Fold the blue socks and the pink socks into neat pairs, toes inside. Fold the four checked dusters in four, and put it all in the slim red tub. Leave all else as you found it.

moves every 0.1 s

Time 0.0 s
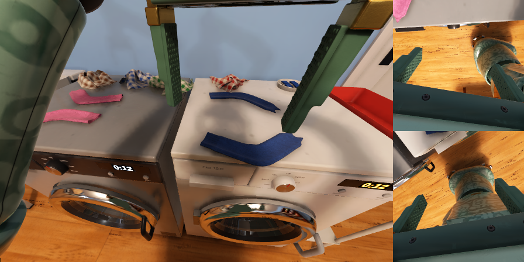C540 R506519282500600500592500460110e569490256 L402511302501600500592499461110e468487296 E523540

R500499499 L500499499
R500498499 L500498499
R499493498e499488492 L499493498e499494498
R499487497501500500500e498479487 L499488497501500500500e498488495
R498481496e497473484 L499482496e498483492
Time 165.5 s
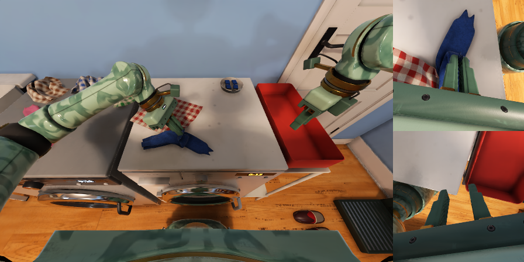C554 R575578313500600500587500548032e629529264 L484595318553583484468502405005e396566289 E500554

L486509505494497483500
L487509504494498486500
L489507503495498488500
L492505502497498491500
L495503501498499494500
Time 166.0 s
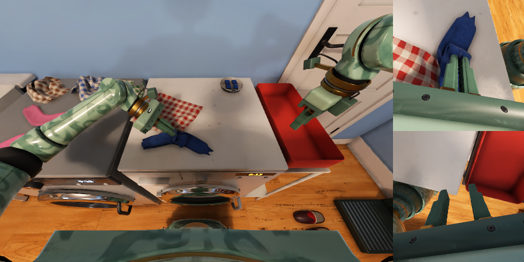C554 R575578313500600500587500548032e629529264 L478599320572566479472501404005e390574279 E500554

L498502500
hold
L500500500500499500500
hold
hold
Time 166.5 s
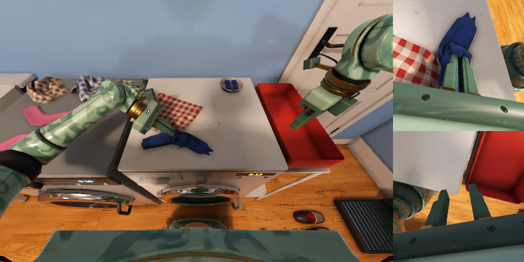C554 R575578313500600500587500548032e629529264 L477600320574564479472500404005e390575278 E500554

L497501500
L494503501
L492504501
L491504501
L492504501
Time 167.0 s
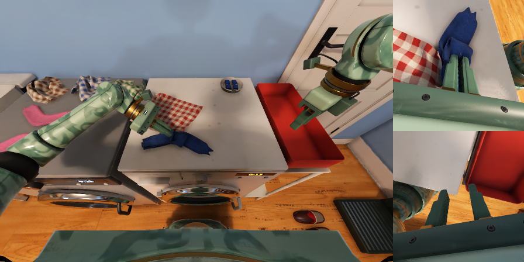C554 R575578313500600500587500548032e629529264 L474601321574564479472500404005e388575276 E500554

L492504501500501500510
L494503501500500500508
L496501501500500500521
L498500500
L498500500500500500504
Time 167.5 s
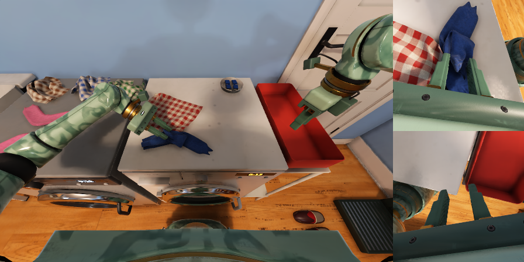C554 R575578313500600500587500548032e629529264 L472602322574564478472500404028e388575276 E500554

L494497501
L489493502
L486491503
L485490503500500501500
L488489502501500504500
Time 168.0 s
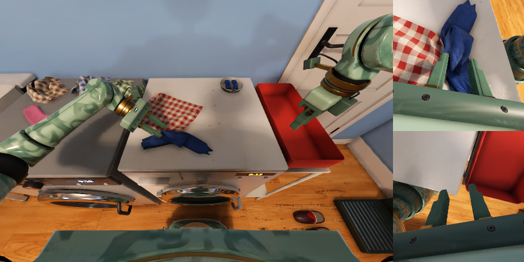C554 R575578313500600500587500548032e629529264 L466599323574564479472500404032e385572275 E500554

L493488500503501509506
L498488497505502513500
L501489495505502516507
L502489495505501517500
L502488495506501517504
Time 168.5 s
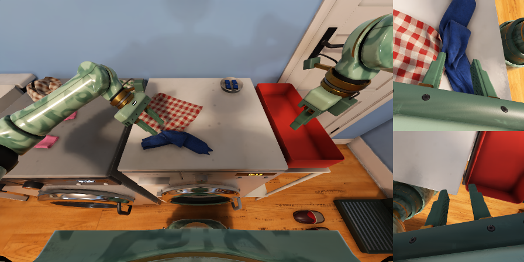C554 R575578313500600500587500548032e629529264 L465594322556581483470501405041e384564280 E500554

L502488495506502517500
L502489495505502516500
L501493497503501510500
L500497499
hold
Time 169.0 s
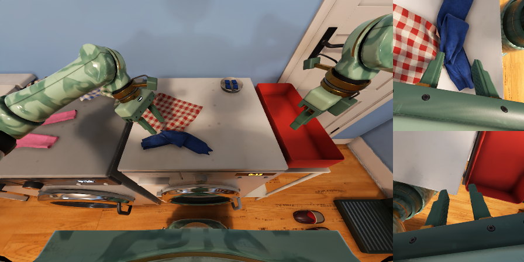C554 R575578313500600500587500549032e629529264 L465589320537592489468501405045e387556286 E500554

hold
L505500497502501503497
L510500494503501508495
L515500492504502512500
L518501490505503514497
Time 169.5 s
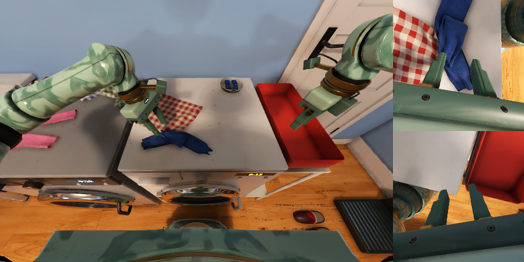C554 R575578313500600500587500548032e629529264 L469589318528596492467502406040e391554290 E500554

L520501489506503516500
L520501489506503516497
L520500489506503516500
L520501489506503516497
L519501490506503516500
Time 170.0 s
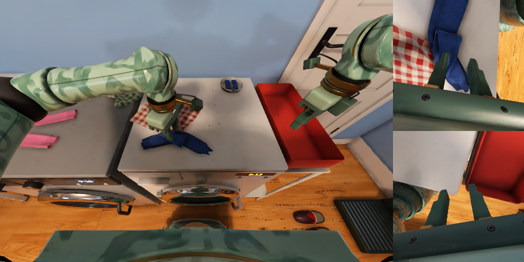C554 R575578313500600500587500548032e629529264 L479590313498600502461501408031e409543303 E500554

L520501490506503516500
L522504490507502515500
L525507492507502515500e556485509
L527510493507503515500
L528511493507503515500
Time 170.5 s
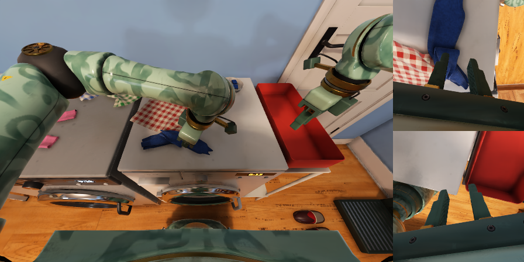C554 R575578313500600500587500548032e629529264 L492593309470594515457501410031e437533309 E500554

L528511493507502515500
L528511493507502515500
L524512494507502513500
L519514497506502511500
L508517502503501506500
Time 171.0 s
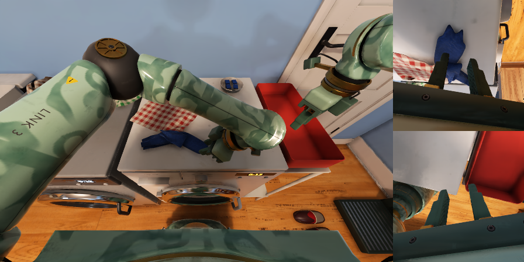C554 R575578313500600500587500548032e629529264 L505600307448581528454500411031e467530303 E500554

L498518506e502519500
L495515505e494518503
L498511502
L500508500
L500506499
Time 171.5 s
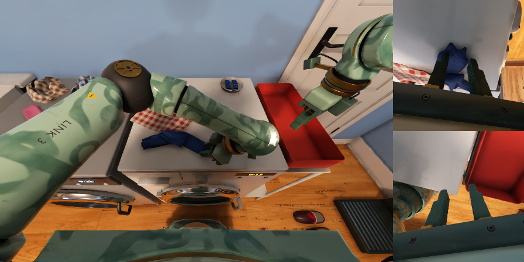C554 R575578313500600500587500548032e629529264 L505607308446580528453500411031e467538303 E500554

L500504499
L500503499
hold
hold
hold
L497497501
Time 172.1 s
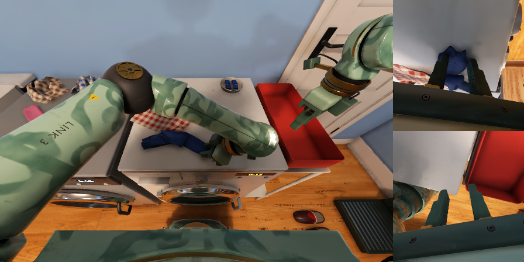C554 R575578313500600500587500548032e629529264 L505608309446579529453501411031e468538303 E500554

L495492503
L493494505
L493499505
L496505503
L498508501
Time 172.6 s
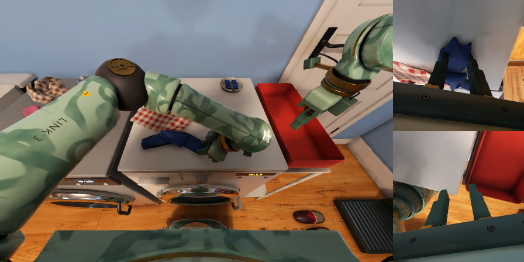C554 R575578313500600500587500548032e629529264 L502608311447580528453500411031e465537304 E500554

L500506499500500500497
hold
hold
hold
hold
L499502499499500500493
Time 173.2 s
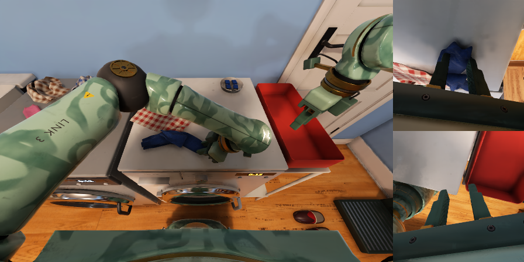C554 R575578313500600500587500548032e629529264 L502608311447579529453501412021e465538304 E500554

hold
hold
hold
L499502499500500500492
hold
L499502499499500500500
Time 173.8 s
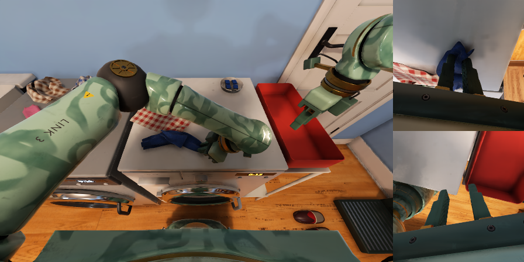C554 R575578313500600500587500548032e629529264 L502608311446579529453501412013e465538304 E500554

hold
L499502499499500500495
hold
hold
L499501500
L499501500500500500495
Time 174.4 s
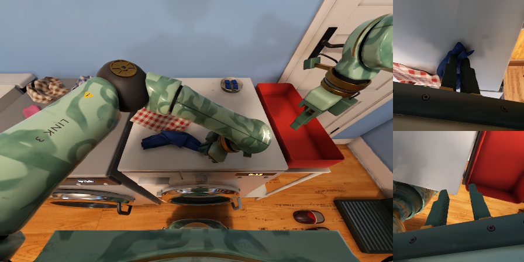C554 R575578313500600500587500548032e629529264 L502608311446579529453500412007e465538304 E500554

hold
L499501499
hold
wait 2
L499497500498500496500
L498493500495500492500
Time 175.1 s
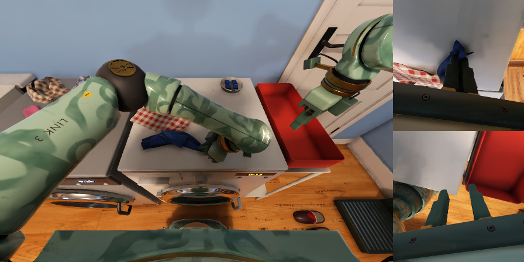C554 R575578313500600500587500548032e629529264 L502607311448581528453501412003e463538304 E500554

L497487501493500488500
L496484501492499486500
L495484502492499484500e459508507
L494487503492499484500
L492489504492498484500
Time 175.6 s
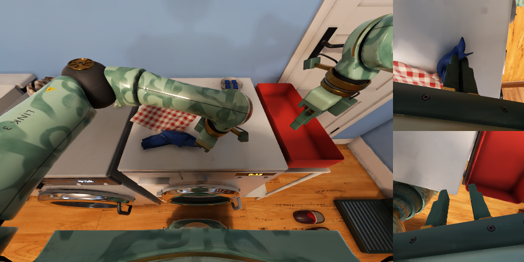C554 R575578313500600500587500548032e629529264 L500601312471595515454500411003e444540308 E500554

L492490503492497484500
L491490503492497484500
L491491503492498484500
L491492504492497484500
L491493504493497484500
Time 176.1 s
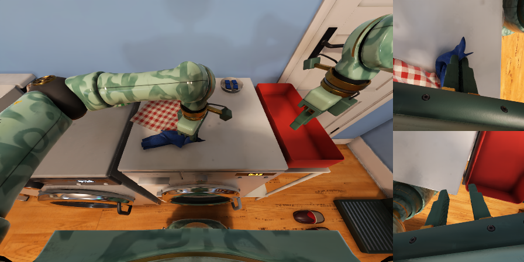C554 R575578313500600500587500548032e629529264 L495596313500600500458500409003e423548306 E500554

L490495504494496483500
L489498504495495483500e466528483
L488500504496495483500
L488500504496495483500
L488499505496495483500
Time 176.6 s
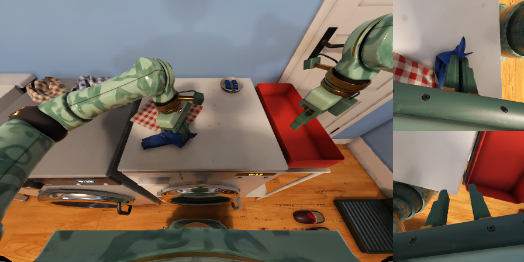C554 R575578313500600500587500548032e629529264 L489594316531595492466504406003e406561297 E500554

L488500504496495483500
L489503504495496483500
L489507504494496483500
L488509504494496484500
L488509503494496484500
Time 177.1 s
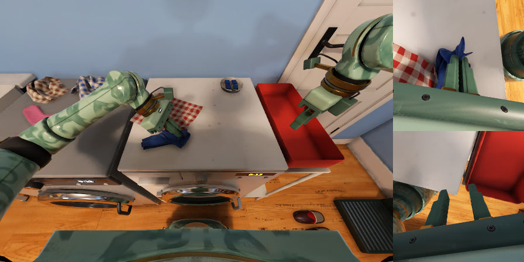C554 R575578313500600500587500548032e629529264 L483597318560579487474503403003e394572284 E500554

L490508503495496486500
L492507502496496488500
L494505502497497491500
L496503501497499493500
hold
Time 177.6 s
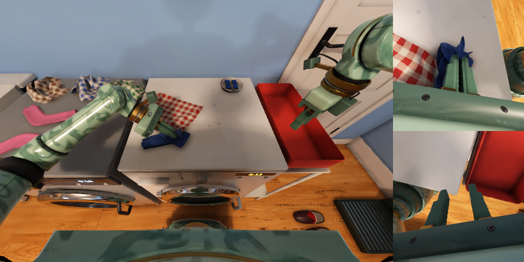C554 R575578313500600500587500548032e629529264 L479600319575564485479501402003e390579275 E500554

hold
hold
hold
hold
L500500499500499500500
hold
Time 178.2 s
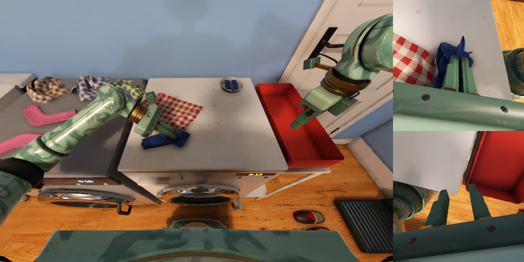C554 R575578313500600500587500548032e629529264 L479601319575564485480500402003e390579275 E500554

hold
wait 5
L499499500500500500511
L499500500500500500524
L499500500
L498500499500500500503
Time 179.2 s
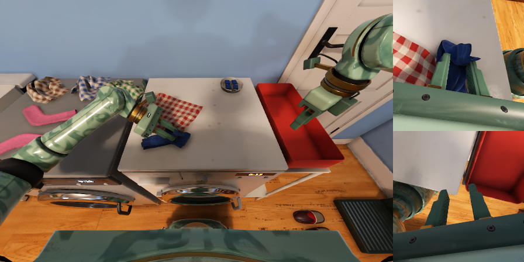C554 R575578313500600500587500548032e629529264 L479601319576564485480500402027e390579274 E500554

L494496500
L490492501
L487490502
L485489502
L484488501499499504500
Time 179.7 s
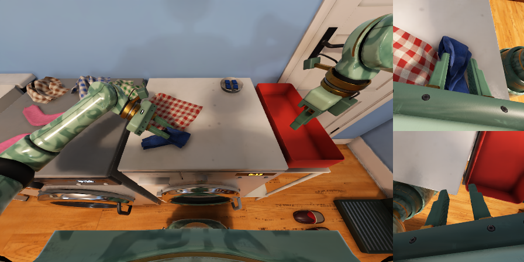C554 R575578313500600500587500548032e629529264 L474598320576564485480500402030e386576273 E500554

L482487499498497508506
L481486497498495512500
L480487495497494514504
L480486495497494515500
L481487495497494515500
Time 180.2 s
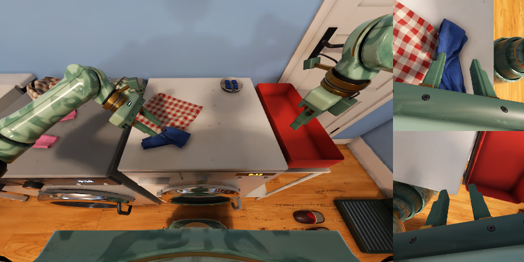C554 R575578313500600500587500548032e629529264 L463590318562578488490493401040e380564274 E500554

L488492497498496510500
L495497498
hold
hold
L497502498501496499500
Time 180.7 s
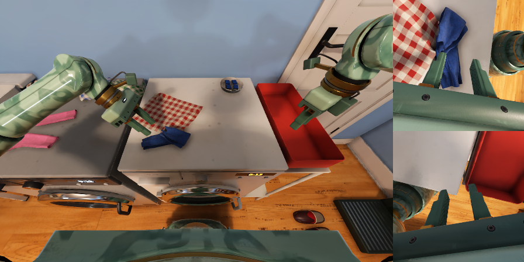C554 R575578313500600500587500548032e629529264 L460588318555583489495491401040e379560275 E500554

L492505496502492499497
L487509495503487499500
L484511494503484499500
L482512493504483498500
L482511493504483498500
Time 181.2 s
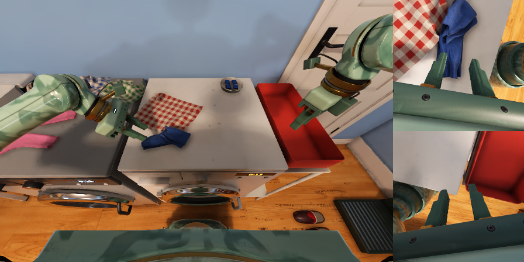C554 R575578313500600500587500548032e629529264 L454592315557582504515495401037e370560261 E500554

L485512493504484499500
L489512495503487499497
L497513499502492499500
L504514503
L508515504
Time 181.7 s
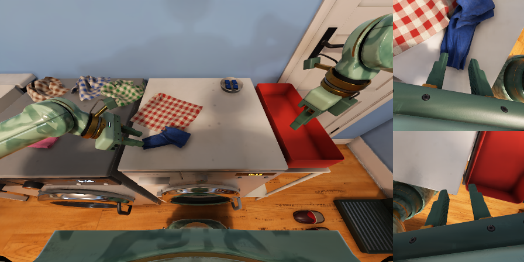C554 R575578313500600500587500548032e629529264 L449599314556580522537500407034e366558252 E500554

L508514504
L505513502
L501512501
L500510500
L500508499
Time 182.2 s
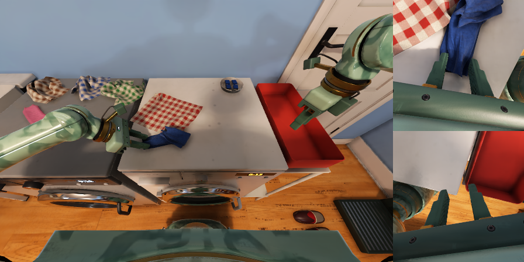C554 R575578313500600500587500548032e629529264 L452607315557580522536499407034e368562253 E500554

L500506499
L500504500
hold
hold
hold
L500502499500500500490
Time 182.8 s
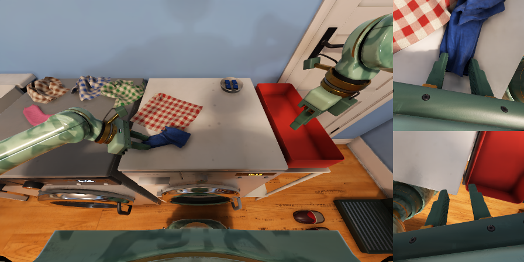C554 R575578313500600500587500548032e629529264 L452608315557579522537500407034e368563253 E500554

L500501499500500500490
hold
hold
L500501500499500501492
hold
